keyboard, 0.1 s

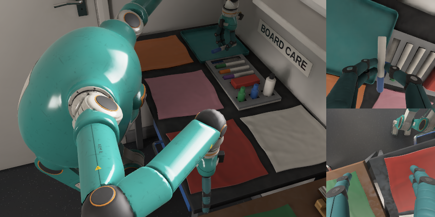R 100 752 505, -1 100 0, -6 0 100, 126, tips 0 -75 146, 12 74 147, -12 74 147. L 262 748 1212, -1 100 0, 54 0 -84, 13, tips 0 16 146, 12 -14 147, -12 -13 146. Base. Camera 1622, -1 68 73, 100 1 0

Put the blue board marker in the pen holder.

L> d1 f2 s5 e4 x12
